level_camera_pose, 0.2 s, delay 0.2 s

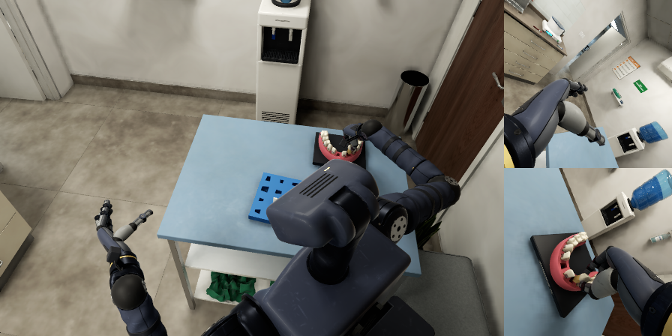R 409 1042 1044, 21 97 11, -39 -2 92, 5, tips 16 32 124, 16 60 125, 6 45 63, -10 43 56, -22 42 51. L -312 769 535, 25 5 97, 97 -5 -25, 96, tips 15 12 123, 21 -106 124, 4 -106 125, -13 -107 122, -28 -104 102. Base. Camera 1997, 1 75 66, 100 -1 0
R602761511521597511461498592005t500500500i500500500m500500500r500500500l500500500 L422692384525505597597495475096t500500500i500500500m500500500r500500500l500500500 B500500500

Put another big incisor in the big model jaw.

R602766511521597511461497592000t502517494i503482493r500499500
